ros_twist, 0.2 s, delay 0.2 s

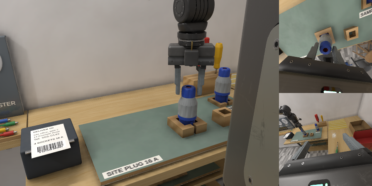R 320 -503 382, 82 47 -34, 49 -87 -1, 110. L 585 94 134, 0 0 -100, -17 -99 0, 46. Camera 21 225 355, 93 0 -37, -1 -100 -3

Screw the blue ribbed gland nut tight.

right_twist: {linear: {x: 0.000, y: 0.000, z: 0.000}, angular: {x: 0.00, y: 0.00, z: 0.00}}
right_gripper: {position: 0.110}
left_twist: {linear: {x: -0.001, y: 0.000, z: 0.002}, angular: {x: 0.00, y: 0.01, z: 0.02}}
left_gripper: {position: 0.026}
